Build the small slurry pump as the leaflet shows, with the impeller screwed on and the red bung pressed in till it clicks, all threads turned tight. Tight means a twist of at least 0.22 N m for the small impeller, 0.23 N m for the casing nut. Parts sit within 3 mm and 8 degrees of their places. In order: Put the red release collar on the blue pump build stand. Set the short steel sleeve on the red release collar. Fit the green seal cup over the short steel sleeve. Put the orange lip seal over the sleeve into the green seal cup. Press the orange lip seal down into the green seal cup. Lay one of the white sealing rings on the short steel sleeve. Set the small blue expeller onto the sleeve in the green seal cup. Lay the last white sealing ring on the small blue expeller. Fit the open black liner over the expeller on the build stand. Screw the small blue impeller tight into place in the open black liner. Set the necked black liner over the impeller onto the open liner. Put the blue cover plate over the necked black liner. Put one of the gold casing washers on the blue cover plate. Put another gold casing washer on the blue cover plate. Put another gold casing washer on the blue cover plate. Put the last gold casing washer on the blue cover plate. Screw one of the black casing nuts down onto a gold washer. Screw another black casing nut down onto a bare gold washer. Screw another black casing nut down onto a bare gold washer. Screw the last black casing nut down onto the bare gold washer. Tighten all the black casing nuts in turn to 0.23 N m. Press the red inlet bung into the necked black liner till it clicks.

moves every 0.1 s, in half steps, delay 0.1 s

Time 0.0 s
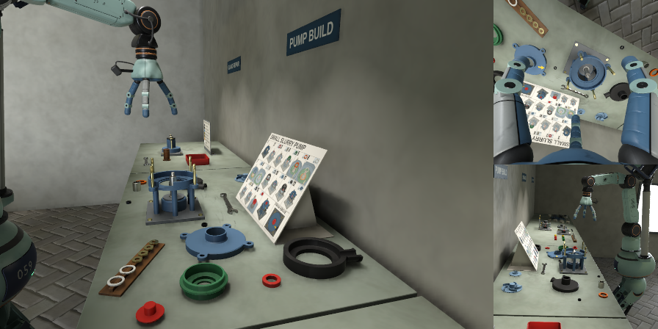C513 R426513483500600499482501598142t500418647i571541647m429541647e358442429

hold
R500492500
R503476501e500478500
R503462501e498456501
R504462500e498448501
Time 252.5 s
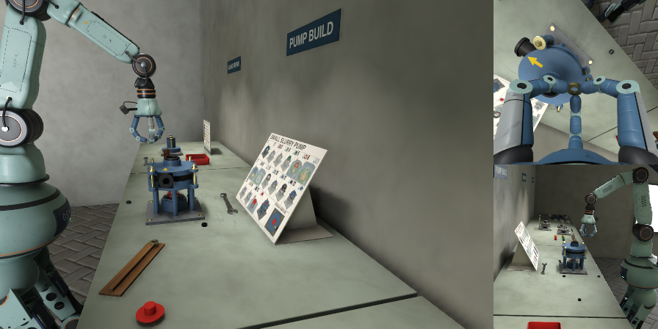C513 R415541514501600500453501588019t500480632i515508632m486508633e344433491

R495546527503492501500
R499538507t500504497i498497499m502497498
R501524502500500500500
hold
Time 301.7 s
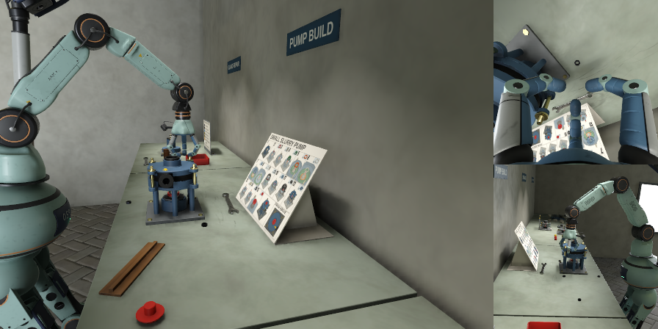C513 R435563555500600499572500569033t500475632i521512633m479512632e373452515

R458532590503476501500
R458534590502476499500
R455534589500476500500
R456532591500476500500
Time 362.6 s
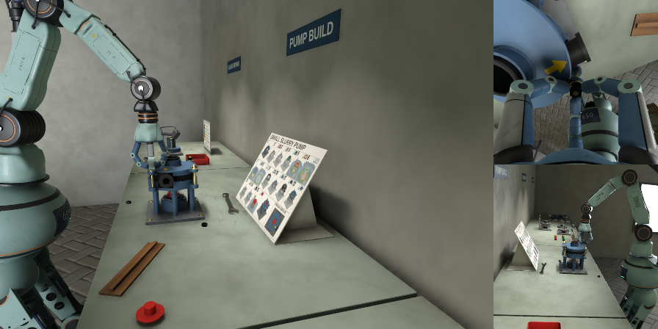C513 R423559487500600500453500412021t500481632i517509632m484509632e358438487

R500498500500386500500
R502500499500386500500
R502500499500386500500i500501500
R500500500500388500500
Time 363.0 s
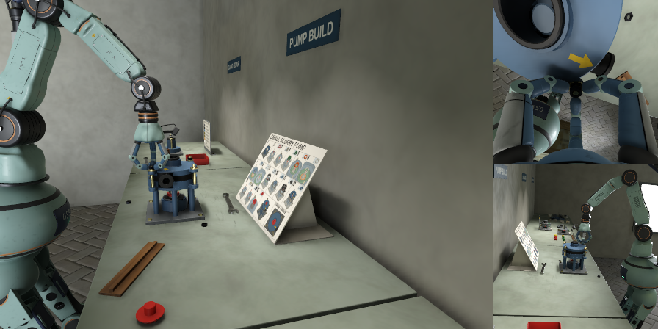C513 R423558487499600500536501407023t500481633i517509632m483509633e358438487

R498500501500388500500
R500500500499386498500
R500500500499386498500
R500500500500388500500
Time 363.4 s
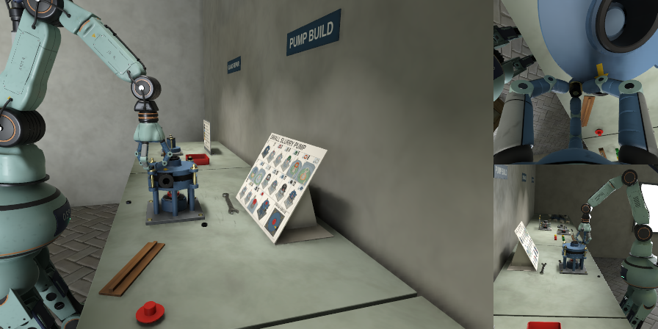C513 R423558487500600500594500467023t500481633i517510632m483509633e358438487

R500498500498386501500
R500498500498384501500
R501500502500386500500
R500500500500388500500
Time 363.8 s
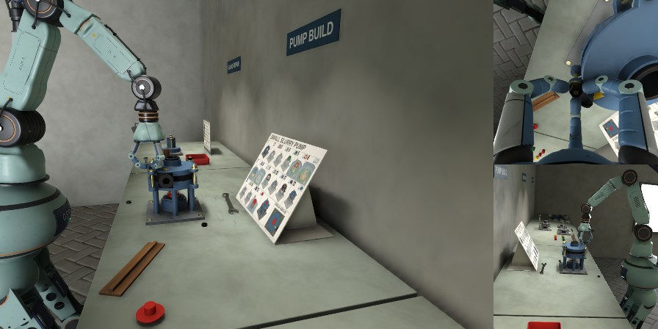C513 R423558487500600499587501550023t500481633i517510632m483509633e358438487

R500500500499388498500
R500500500499388498500
R500500500500388500500
R500500500500388500500
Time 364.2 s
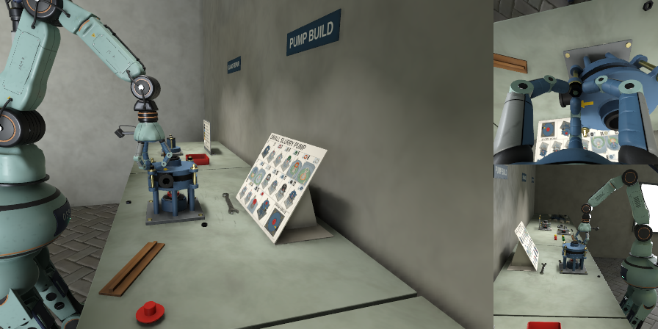C513 R423558487500600500519500598023t500481633i517510632m483509633e357437487

R500500500500386500500
R500500500499386498500
R500500500499394498500
R500498500498434501500
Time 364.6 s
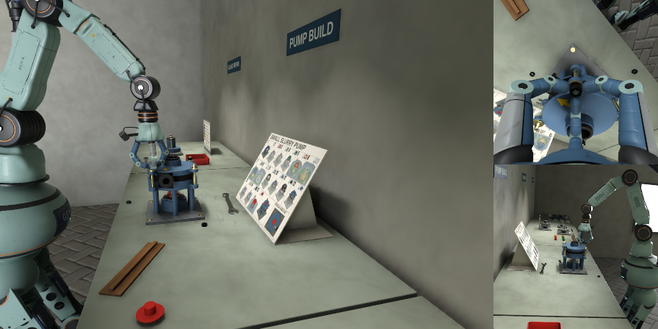C513 R423558487501600500440500580023t500481633i517510632m483509633e357437487

R500498500500476500500
R500500500500496500500
hold
hold
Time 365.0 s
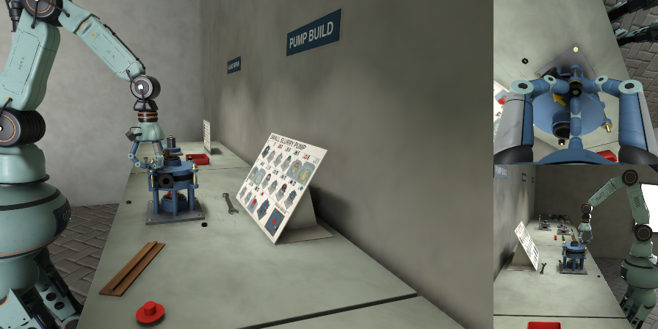C513 R423558487500600500432500573023t500481633i517510632m483509633e357437487

R500500500500502500500t500505500i496498500m504498500
R500500500500506500500
R500500500500510500500t500505500i496498500m504498500
R500500500500520500500t500504500i496497500m504498500
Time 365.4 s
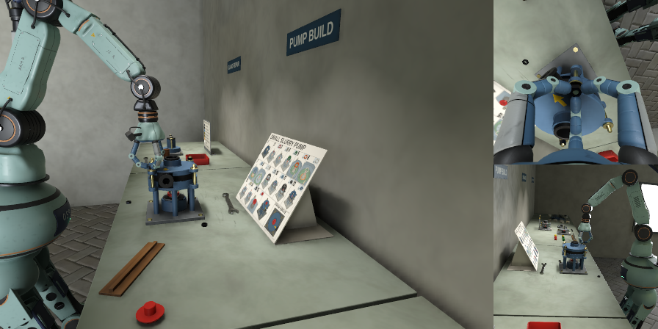C513 R423558487500600500435500576015t500485633i514508632m486508633e357437487

R500500500500556500500t500499500i496497500m501500500
R498502501500592500500t500502498i497498498m504498498
R498502501500608500500t500505495i493496494m507495494
R500502500500614500500t500509494i490495492m511493492
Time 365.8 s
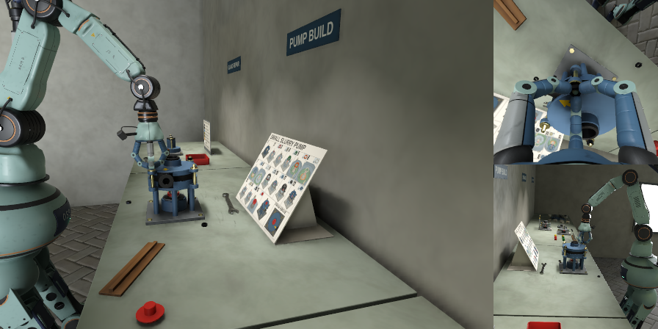C513 R423558487500600499489501599013t500485633i512507632m487508633e357437487

R500500500502614499500m510493492
R500500500502616499500t500507496
R500500500501612502500
R500500500501612502500
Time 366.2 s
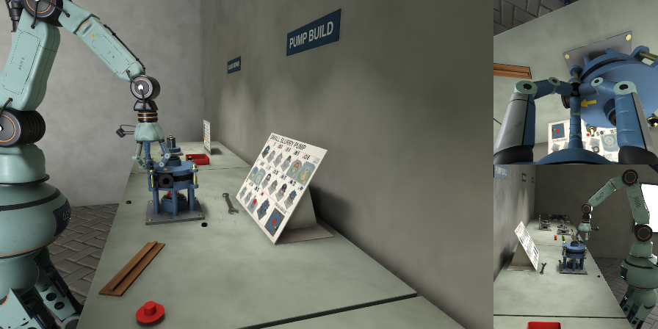C513 R423558487500600499568501573012t500486632i511507632m487507632e357437487

R500500500500614500500
R500500500500614500500
R500500500503614501500
R500500500502614499500
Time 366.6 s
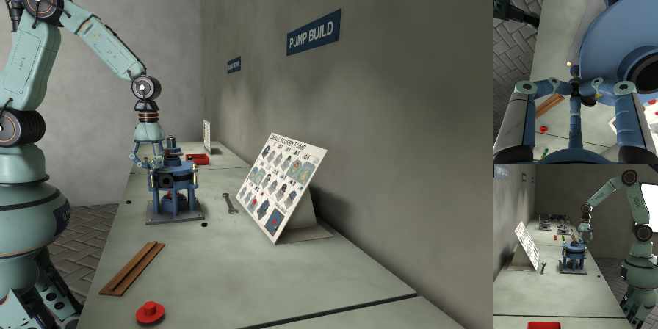C513 R423558488499600500600501496012t500486632i511507632m487507632e358438487

R500500500500614500500
R500500500501614502500
R500500500501614502500
R500500500500612500500
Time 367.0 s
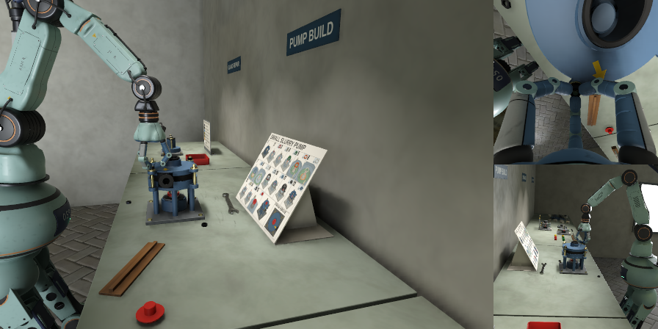C513 R423558487499600500562501422012t500486632i511507632m487507632e358438487

R498500501500614500500
R498500501500614500500
R498500501500614500500
R498500501500614500500
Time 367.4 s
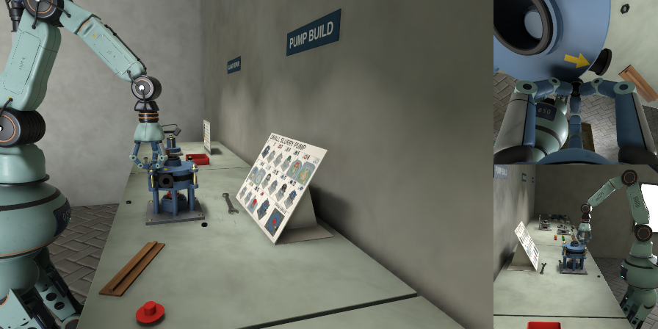C513 R423558487500600500481500402012t500486632i511507632m487507632e358438487

R498500501500614500500
R498500501500614500500
R498500501500614500500
R498500501500606500500
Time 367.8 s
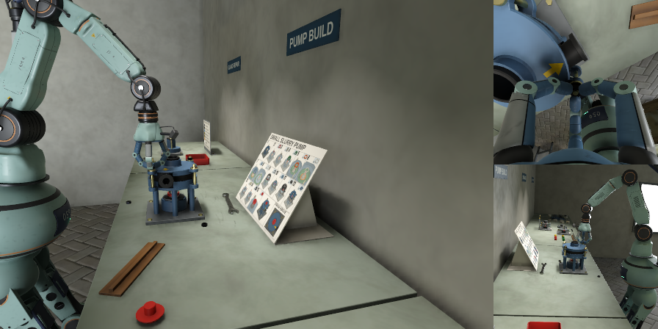C513 R423558487500600500413500451012t500486632i511507632m487506632e357437487

R501500502500564500500
R501500502500524500500
hold
hold
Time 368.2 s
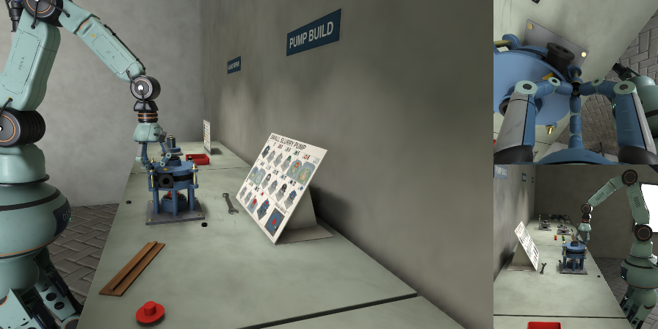C513 R423558487500600500402500478012t500486632i511507632m487506632e357437487

R501500502500496500500t500505497i494495495m508496494
R501500502500494500500t500502499i498498498m503499498
R500500500500490500500t500499500i501500500m499501500
R500500500500480500500t500496500i503502500m497502500
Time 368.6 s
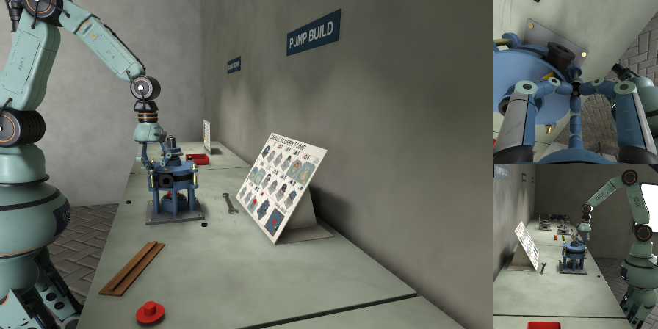C513 R423558487500600500403500474013t500486632i512508632m487507632e357437487

R500500500500444500500t500495500i503502500m496502500
R500500500500406500500
R500500500499390498500i502501500
R500500500499386498500
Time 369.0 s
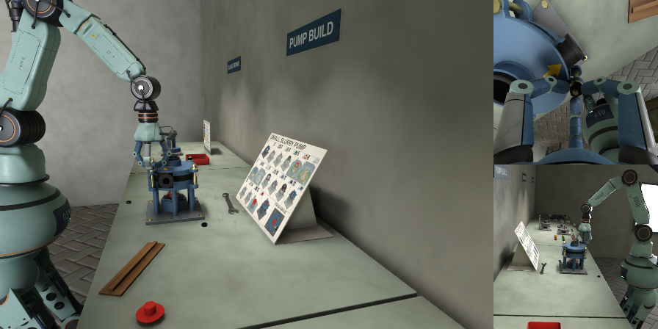C513 R423558487500600501435500424021t500481632i515509632m483509632e357437487

R500500500500386500500i502500500m500501500
R500500500500386500500
R500500500500386500500
R500500500500386500500
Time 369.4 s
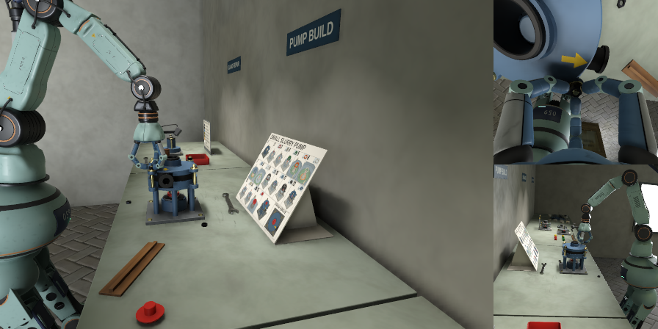C513 R423558487499600501515501401023t500481632i517509632m483510632e358438487

R500500500499386498500
R500500500499386498500
R500500500500386500500
R500500500498388501500
